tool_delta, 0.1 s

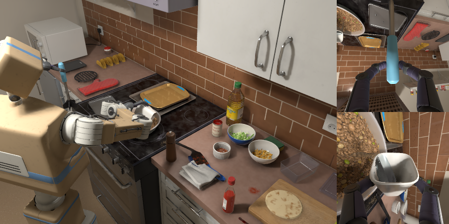R -161 894 1349, 70 45 55, 44 -88 15, 62, tips 0 -39 146, 0 40 146. L -599 666 1431, 48 57 67, -81 0 59, 22, tips 0 19 145, 0 -19 146. Base. Camera 1946, -2 56 83, 100 3 0

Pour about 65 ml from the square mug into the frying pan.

R502500499498499498486t500536488i500450480 L500500500500500500485t500471485i500544472 B500500500
